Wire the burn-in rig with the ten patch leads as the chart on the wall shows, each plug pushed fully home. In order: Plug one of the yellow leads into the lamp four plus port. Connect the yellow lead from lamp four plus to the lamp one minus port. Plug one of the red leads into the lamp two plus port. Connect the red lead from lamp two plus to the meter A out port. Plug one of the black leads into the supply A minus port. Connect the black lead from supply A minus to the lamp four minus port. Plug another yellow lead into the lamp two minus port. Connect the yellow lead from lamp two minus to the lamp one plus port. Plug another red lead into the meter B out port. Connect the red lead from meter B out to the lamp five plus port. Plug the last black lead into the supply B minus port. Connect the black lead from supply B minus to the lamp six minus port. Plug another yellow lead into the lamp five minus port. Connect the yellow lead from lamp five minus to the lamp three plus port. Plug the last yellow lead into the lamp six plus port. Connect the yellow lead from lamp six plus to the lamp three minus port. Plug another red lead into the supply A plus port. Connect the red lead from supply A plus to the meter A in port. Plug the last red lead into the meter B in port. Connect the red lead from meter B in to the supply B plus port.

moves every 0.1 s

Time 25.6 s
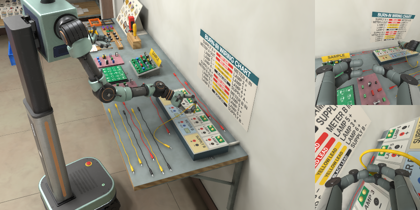C536 R557765610589542483458563435000t500494630i512507631m488498629e438719582 L431717712594533499499500400018t500518630i512483630m488483630e302710686

R504512504497499493500
Rt500514489i500485491m500492494
Rt500511492i500488494m500495497
Rt500508495i500491496m500498499
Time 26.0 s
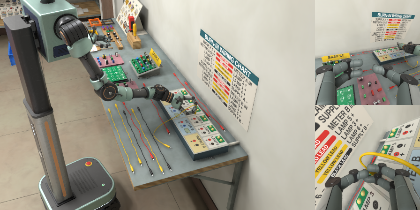C536 R558768611592535482462563432000t500494630i512507631m488498629e440719586 L431717712594533499499500400018t500518630i512483630m488483630e302710686

Rm500498498
Ri500491495
R498500500
hold
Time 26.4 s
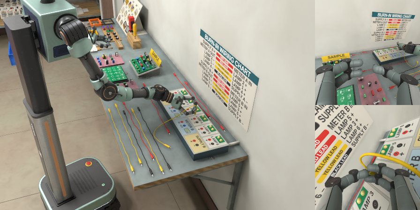C536 R558768611592536482462563432000t500494630i512507632m488499629e440719586 L431717712594533499499500400018t500518630i512483630m488483630e302710686

hold
hold
hold
R499504501497499497500
R498509503495498494500
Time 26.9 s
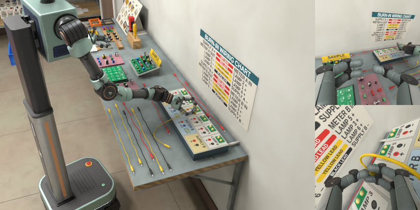C536 R558769611592534482464563431000t500494630i512507632m488499629e440719586 L431717712594533499499500400018t500518630i512483630m488483630e302710686

R498510504
R499508502498499498500
R500506500
R499506499500500500500
